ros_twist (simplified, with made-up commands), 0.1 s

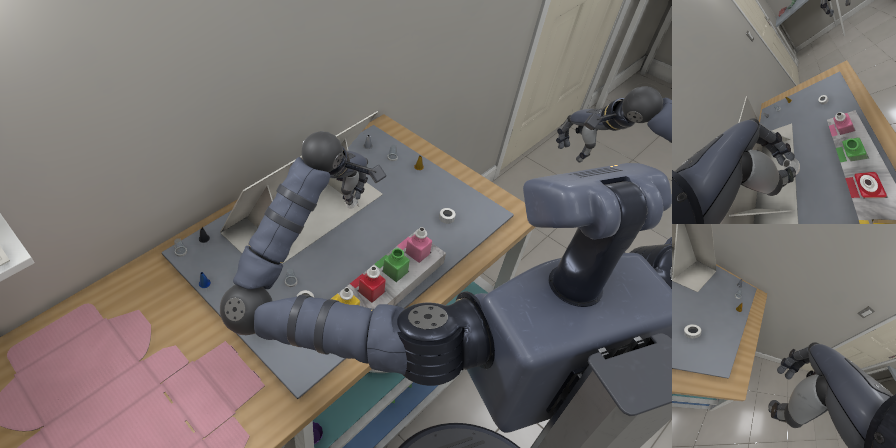R 489 -350 1112, 0 0 -100, 100 9 0, 41, tips 15 19 124, 24 75 126, 6 75 126, -10 40 66, -21 39 59. L 473 215 1143, 1 0 -100, -71 70 -1, 7, tips 15 -33 124, 24 -54 125, 6 -56 126, -10 -43 56, -22 -41 51. Base. Camera -324 512 1985, 64 -21 -74, -31 -95 1

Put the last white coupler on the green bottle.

right_twist: {linear: {x: 0.000, y: 0.000, z: 0.000}, angular: {x: 0.00, y: 0.00, z: 0.00}}
right_gripper: {position: 0.041}
right_thumb: {thumb_x: 0.000, thumb_y: 0.000, thumb_z: 0.000}
right_index: {index_x: 0.000, index_y: 0.000, index_z: 0.000}
right_middle: {middle_x: 0.000, middle_y: 0.000, middle_z: 0.000}
right_ring: {ring_x: 0.000, ring_y: 0.000, ring_z: 0.000}
right_little: {little_x: 0.000, little_y: 0.000, little_z: 0.000}
left_twist: {linear: {x: -0.074, y: -0.190, z: -0.123}, angular: {x: 0.00, y: 0.10, z: -0.41}}
left_gripper: {position: 0.000}
left_thumb: {thumb_x: 0.000, thumb_y: 0.000, thumb_z: 0.000}
left_index: {index_x: 0.000, index_y: 0.000, index_z: 0.000}
left_middle: {middle_x: 0.000, middle_y: 0.000, middle_z: 0.000}
left_ring: {ring_x: 0.000, ring_y: 0.000, ring_z: 0.000}
left_little: {little_x: 0.000, little_y: 0.000, little_z: 0.000}
cmd_vel: {linear: {x: 0.000, y: 0.000}, angular: {z: 0.00}}
